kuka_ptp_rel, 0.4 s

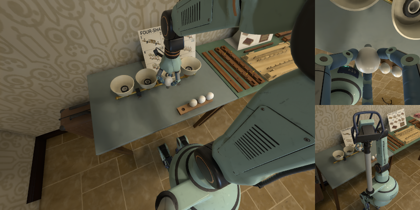R joints 1 -4 115 0 59 96, 356 -5 207, -1 0 -100, -12 -99 0, 37, tips 0 -26 146, 24 14 146, -23 13 146. Torso joints 196. Base. Head -22 62. Camera 36 186 625, 44 -18 -88, -38 -93 0

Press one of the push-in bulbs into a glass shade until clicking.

PTP_REL {A1 -6.15, A2 8.55, A3 -17.00, A4 -1.18, A5 8.47, A6 6.56}
GRIP(22.8)
